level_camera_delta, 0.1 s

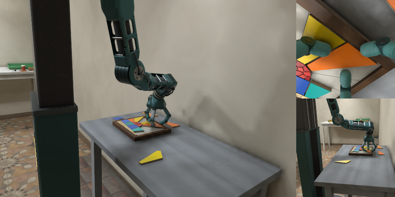R 54 406 1044, 0 100 0, 68 0 -74, 48, tips 0 -32 137, 28 16 137, -28 16 137. Base. Camera 1230, 1 25 97, 100 -4 0

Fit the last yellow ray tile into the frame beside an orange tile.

R500499500500500500501t500499501i501500500m499500500
